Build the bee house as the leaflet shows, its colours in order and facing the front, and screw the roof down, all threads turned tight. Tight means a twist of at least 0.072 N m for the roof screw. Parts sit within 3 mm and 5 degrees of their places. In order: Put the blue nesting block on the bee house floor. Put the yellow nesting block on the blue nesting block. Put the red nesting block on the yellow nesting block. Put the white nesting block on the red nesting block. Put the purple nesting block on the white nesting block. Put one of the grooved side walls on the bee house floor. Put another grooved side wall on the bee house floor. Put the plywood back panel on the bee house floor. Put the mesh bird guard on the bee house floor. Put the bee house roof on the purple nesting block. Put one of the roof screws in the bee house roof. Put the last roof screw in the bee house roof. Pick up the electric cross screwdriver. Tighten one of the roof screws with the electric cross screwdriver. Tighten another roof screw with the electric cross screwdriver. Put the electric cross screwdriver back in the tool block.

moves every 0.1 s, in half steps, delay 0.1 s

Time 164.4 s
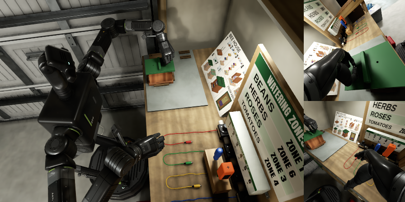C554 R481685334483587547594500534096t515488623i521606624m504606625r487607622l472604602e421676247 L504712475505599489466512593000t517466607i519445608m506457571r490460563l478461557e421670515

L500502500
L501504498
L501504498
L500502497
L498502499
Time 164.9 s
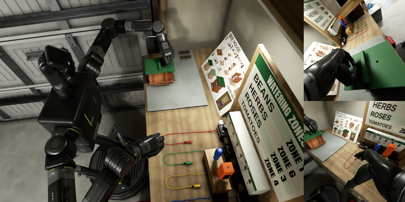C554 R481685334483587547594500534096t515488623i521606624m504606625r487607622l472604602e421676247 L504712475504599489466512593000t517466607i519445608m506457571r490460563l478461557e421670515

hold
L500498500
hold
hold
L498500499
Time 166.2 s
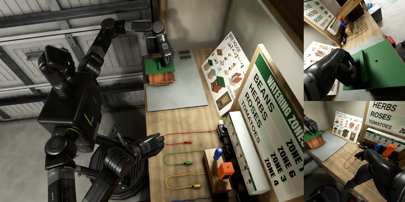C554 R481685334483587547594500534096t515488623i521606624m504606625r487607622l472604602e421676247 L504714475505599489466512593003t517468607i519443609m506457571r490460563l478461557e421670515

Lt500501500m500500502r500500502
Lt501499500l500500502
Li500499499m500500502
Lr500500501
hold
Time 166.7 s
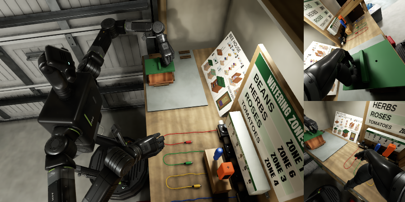C554 R481685334483587547594500534096t515488623i521606624m504606625r487607622l472604602e421676247 L504714475505599489466512593007t518469607i518438608m506457574r490460566l478461559e421670515

hold
L500478500
L498458506499496502500t500501500i500499500
L491450531497478508500
L480460558493458515500i500499500
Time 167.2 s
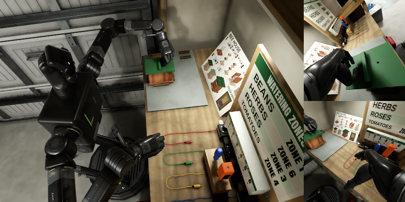C554 R481685334483587547594500534096t515488623i521606624m504606625r487607622l472604602e421676247 L504709476504599488464512592007t518469607i518437608m506457574r490460566l478461559e421670515

L472476577491444518500t500501500
L471488586490440520500t500502500i500499500
L469496588488438519500
L471498586485438516500i500498500
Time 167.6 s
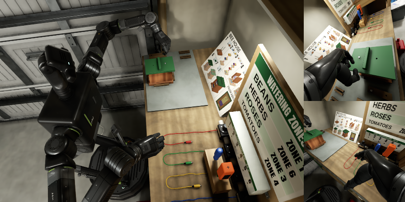C554 R481685335483587547594500534096t515488623i521606624m504606625r487607622l472604602e421676247 L499705491497598482431511572009t518470607i518436608m506457574r490460566l478461559e412676517

L472512582483440515500
L474532576483444512500i500499500
L480566548488458509500
L490594520493476505500i500501500e461536495
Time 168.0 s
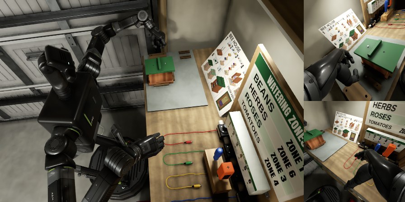C554 R481685334483587547594500534096t515488623i521606624m504606625r487607622l472604602e421676247 L493709506498595469408510538010t518471607i518435608m506457574r490460566l478461559e401684518

L497608495
L502606484500498500500
L504596478
L504584475
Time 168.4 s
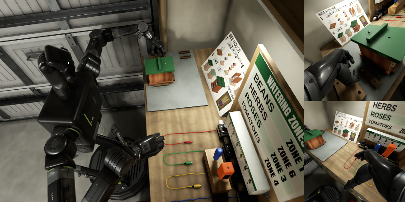C554 R481685335483587547594500534096t515488623i521606624m504606625r487607622l472604602e421676247 L492729506498595467405509531010t518471607i518435608m506457574r490460566l478461559e396689517

L504564478e503484502
L504548482e508478503
L503526487e506484502
Le500498500
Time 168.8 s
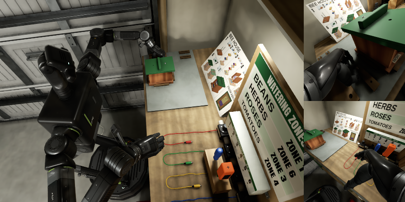C554 R481685334483587547594500534096t515488623i521606624m504606625r487607622l472604602e421676247 L493742502498595468405509531010t518471607i518435608m506457574r490460566l478461559e397686517

hold
hold
hold
L500506497
L499512494
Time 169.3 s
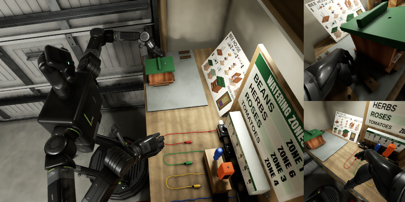C554 R481685335483587547594500534096t515488623i521606624m504606625r487607622l472604602e421676247 L493742502499595468405509531010t518471607i518435608m506457574r490460566l478461559e397686517

L499516494
L499512494e502490501
hold
hold
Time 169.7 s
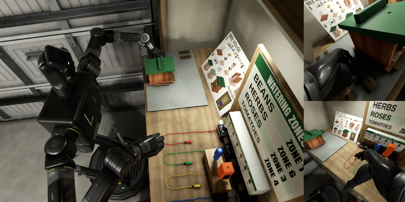C554 R481685335483587547594500534096t515488623i521606624m504606625r487607622l472604602e421676247 L493745501499595468405510531010t518471606i518435608m506457574r490460566l478461559e397686517

L500502497
Lt500497500i500503500
Lt500495500i500505500
hold
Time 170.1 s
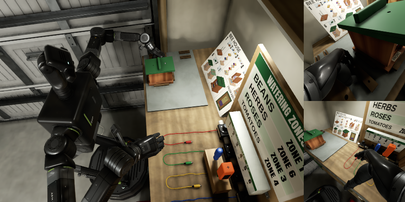C554 R481685335483587547594500534096t515488623i521606624m504606625r487607622l472604602e421676247 L493745501499595468405509531009t518470606i518437608m506457574r490460566l478461559e397685518

Li501505500
Li501505500
Lt500498500i501505500
Lt500498500i500505500
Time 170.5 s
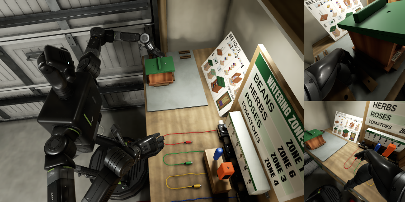C554 R481685334483587547594500534096t515488623i521606624m504606625r487607622l472604602e421676247 L493745501499595468405509531002t518466606i519443608m506457574r490460566l478461559e397685518

Lt499497501i500505500
Lt500501500i500501499
Lm500500499r500500499l501500499
Lt500500499m500500498r500500498
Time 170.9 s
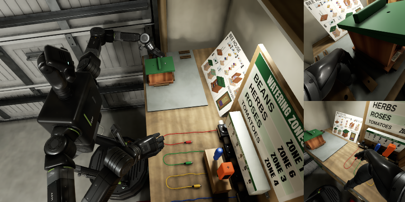C554 R481685334483587547594500534096t515488623i521606624m504606625r487607622l472604602e421676247 L493745501499595468405509531000t518466606i519445608m506457574r490460566l478461559e397685518

Li500501499l501500498
Lm500500498
Lr500499499
hold
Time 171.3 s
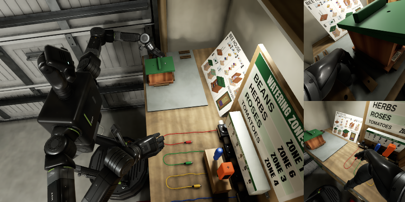C554 R481685334483587547594500534096t515488623i521606624m504606625r487607622l472604602e421676247 L493745501499595468405509531000t518466605i519445608m506457572r490460564l479461557e397685518

hold
L503486502
L504470508
L503446512
L499430514503500500500
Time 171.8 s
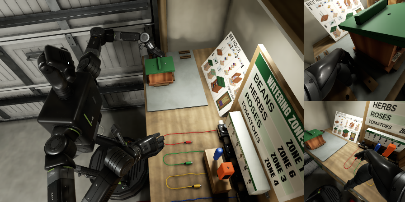C554 R481685335483587547594500534096t515488623i521606624m504606625r487607622l472604602e421676247 L493743502499595468405509531000t518466606i519445607m506457571r490459563l479461557e397685518

L496408512509504495500
L495394506516510492500
L497392500524516488500
L501396493528520487500
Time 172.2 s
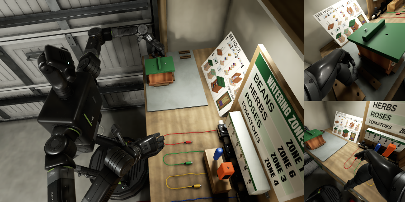C554 R481685335483587547594500534096t515488623i521606624m504606625r487607622l472604602e421676247 L492727505501596473407511534000t518466606i519445607m506457571r490459563l479461557e394685517

L498406486527522485500
L497418478524526486500e510502500
L492446465516532490500
L490472454508536493500
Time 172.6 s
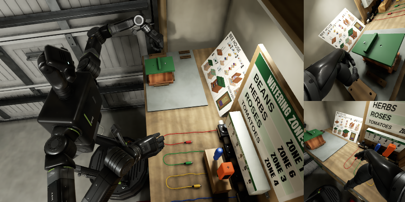C554 R481685334483587547594500534096t515488623i521606624m504606625r487607622l472604602e421676247 L492709503508599490414512549000t518466606i519445607m506457571r490459563l479461557e395685517

L488492447501538498500
L489500443500540500500
L487502442500540500500
L487504442500540500500
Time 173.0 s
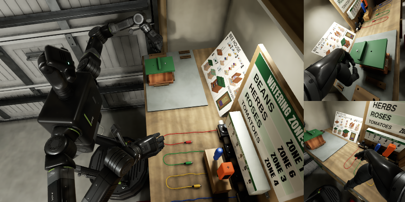C554 R481685335483587547594500534096t515488623i521606624m504606625r487607622l472604602e421676247 L490705494509599491430512570000t518466606i519445607m506457571r490459563l479461557e398684518

L487504442499540502500
L487504442499540502500
L489508443500538500500
L490512444500534500500
